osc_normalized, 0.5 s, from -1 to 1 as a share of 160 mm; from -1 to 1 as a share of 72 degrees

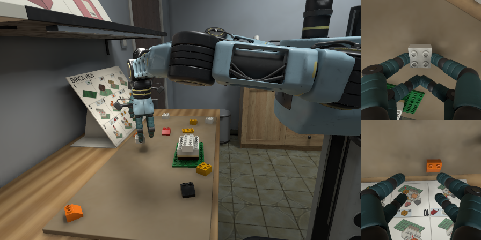R 624 -126 900, 17 0 -98, 1 100 0, 46, tips 18 -31 131, 19 31 131, -19 31 131, -19 -31 131. L 546 28 868, 1 1 -100, 43 -90 0, 24, tips 19 19 129, 19 -21 131, -19 -5 125, -19 4 125. Base. Camera 285 691 1157, 19 -93 -32, -98 -19 -4

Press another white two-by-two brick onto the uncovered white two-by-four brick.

[-0.001, 0.002, 0.001, 0.000, 0.000, 0.000, 0.18, 0.000, 0.000, 0.000, 0.000, 0.000, 0.000, 0.000, 0.000, 0.000, 0.000, 0.000, 0.000, -0.534, -0.113, 0.156, 0.009, 0.022, 0.665, 0.85, 0.000, 0.000, 0.000, 0.000, 0.000, 0.000, 0.000, 0.000, 0.000, 0.000, 0.000, 0.000, 0.000, 0.000, 0.000]
